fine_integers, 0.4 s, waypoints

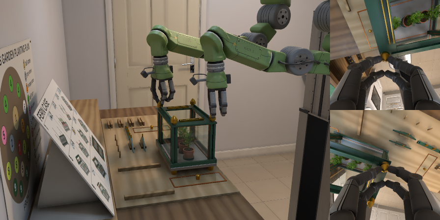R 641 -59 228, -8 -3 -100, 35 -94 0, 11, tips 18 -14 146, 18 13 145, -18 7 143, -18 -7 143. L 500 173 228, -8 2 -100, -26 -97 0, 10, tips 19 12 145, 18 -14 146, -18 -7 143, -18 7 143. Base. Camera 942 1194 550, -23 -93 -27, -97 24 -1
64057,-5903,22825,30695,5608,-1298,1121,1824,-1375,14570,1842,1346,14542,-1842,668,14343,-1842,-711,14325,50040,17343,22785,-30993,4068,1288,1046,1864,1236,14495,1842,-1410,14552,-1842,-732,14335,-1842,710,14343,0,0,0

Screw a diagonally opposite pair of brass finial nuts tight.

64016,-4553,22602,30944,-6114,-1375,0,1812,-302,14165,1842,-325,13905,-1842,-315,13969,-1842,240,13966,50867,18302,22529,-27093,14998,1090,0,1856,331,14198,1842,256,13931,-1842,77,13987,-1842,-100,13998,7,-16,-1
